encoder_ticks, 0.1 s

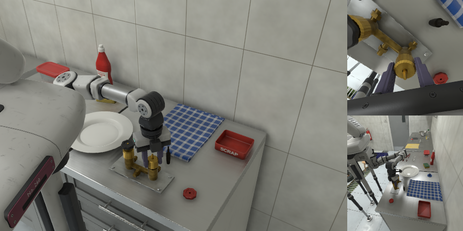R joints -13 98 73 129 73 98 29, 455 -284 84, -1 0 -100, 54 -84 0, 37. Torso joints 580. Base. Camera -333 -499 841, 80 15 -57, 19 -98 1
1904,3159,2884,3512,2883,3159,2381,37,580,0,0,2048

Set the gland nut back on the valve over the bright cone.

1902,3153,2883,3516,2890,3161,2698,27,579,0,0,2048
